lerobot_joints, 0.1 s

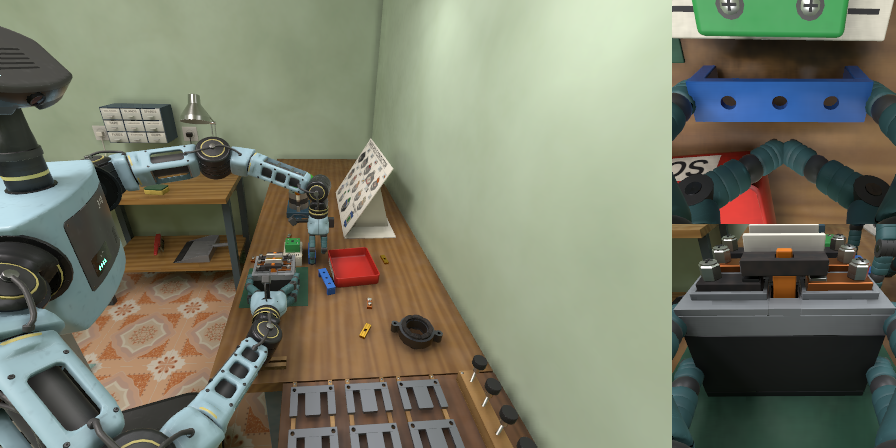R joints 48 51 -82 107 -10 17 154, 449 16 45, 26 96 -14, 97 -26 0, 105, tips 19 -60 131, 19 61 132, -19 60 132, -19 -59 132. L joints 98 12 -126 46 -60 73 101, 616 164 21, -2 0 -100, 26 97 0, 82, tips 19 47 131, 19 -51 131, -19 -5 123, -19 5 123. Torso joints 610. Base. Camera 375 -644 582, 31 82 -48, 94 -34 3
{"right_j1.pos": 48.1, "right_j2.pos": 50.6, "right_j3.pos": -81.5, "right_j4.pos": 107.0, "right_j5.pos": -10.0, "right_j6.pos": 17.1, "right_j7.pos": 153.7, "right_grip.pos": 94, "right_thumb_x.pos": 18.6, "right_thumb_y.pos": -59.6, "right_thumb_z.pos": 131.4, "right_index_x.pos": 18.6, "right_index_y.pos": 61.2, "right_index_z.pos": 131.6, "right_middle_x.pos": -18.6, "right_middle_y.pos": 60.3, "right_middle_z.pos": 131.9, "right_ring_x.pos": -18.6, "right_ring_y.pos": -59.4, "right_ring_z.pos": 131.9, "left_j1.pos": 98.2, "left_j2.pos": 12.4, "left_j3.pos": -125.5, "left_j4.pos": 46.1, "left_j5.pos": -59.5, "left_j6.pos": 73.3, "left_j7.pos": 101.3, "left_grip.pos": 74, "left_thumb_x.pos": 18.9, "left_thumb_y.pos": 46.9, "left_thumb_z.pos": 130.5, "left_index_x.pos": 18.6, "left_index_y.pos": -51.4, "left_index_z.pos": 131.0, "left_middle_x.pos": -18.6, "left_middle_y.pos": -5.0, "left_middle_z.pos": 123.4, "left_ring_x.pos": -18.6, "left_ring_y.pos": 4.8, "left_ring_z.pos": 123.3, "t1.pos": 609.8, "forward.pos": 0.0, "left.pos": 0.0, "turn_left.pos": 0.0}

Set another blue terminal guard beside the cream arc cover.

{"right_j1.pos": 48.0, "right_j2.pos": 50.5, "right_j3.pos": -81.5, "right_j4.pos": 106.9, "right_j5.pos": -10.0, "right_j6.pos": 17.2, "right_j7.pos": 153.7, "right_grip.pos": 80, "right_thumb_x.pos": 18.6, "right_thumb_y.pos": -14.9, "right_thumb_z.pos": 131.3, "right_index_x.pos": 18.6, "right_index_y.pos": -8.4, "right_index_z.pos": 122.5, "right_middle_x.pos": -18.6, "right_middle_y.pos": -8.7, "right_middle_z.pos": 122.3, "right_ring_x.pos": -18.6, "right_ring_y.pos": 8.0, "right_ring_z.pos": 122.5, "left_j1.pos": 97.7, "left_j2.pos": 12.4, "left_j3.pos": -125.6, "left_j4.pos": 46.1, "left_j5.pos": -59.7, "left_j6.pos": 72.8, "left_j7.pos": 101.3, "left_grip.pos": 61, "left_thumb_x.pos": 18.8, "left_thumb_y.pos": -0.2, "left_thumb_z.pos": 117.9, "left_index_x.pos": 18.6, "left_index_y.pos": 16.6, "left_index_z.pos": 104.3, "left_middle_x.pos": -18.6, "left_middle_y.pos": 16.9, "left_middle_z.pos": 108.2, "left_ring_x.pos": -18.6, "left_ring_y.pos": -17.0, "left_ring_z.pos": 108.1, "t1.pos": 609.7, "forward.pos": 0.1, "left.pos": 0.1, "turn_left.pos": 0.0}
